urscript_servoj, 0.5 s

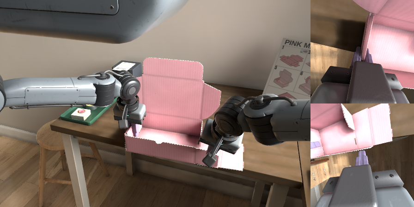R joints -11 53 -52 119 1 -44 69, 291 -174 806, 46 25 -85, 7 -97 -25, 0. L joints -5 15 -39 97 7 -75 38, 362 105 753, 22 4 -97, 6 -100 -2, 13. Torso joints 678. Base. Camera -336 -243 1289, 82 31 -48, 35 -94 -1
servoj([-0.1935, 0.9203, -0.9039, 2.0808, 0.0247, -0.7656, 1.2087]) # right
rq_move(255) # right
servoj([-0.0892, 0.2595, -0.6829, 1.6885, 0.1277, -1.3087, 0.6567]) # left
rq_move(221) # left
set_torso([0.678])
set_base([0.000, 0.000, 0.0000])

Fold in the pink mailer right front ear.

servoj([-0.0841, 0.8061, -0.8632, 1.9313, -0.1573, -0.7487, 1.2813]) # right
servoj([-0.0685, 0.2739, -0.7233, 1.6766, 0.1481, -1.3205, 0.6655]) # left
rq_move(255) # left
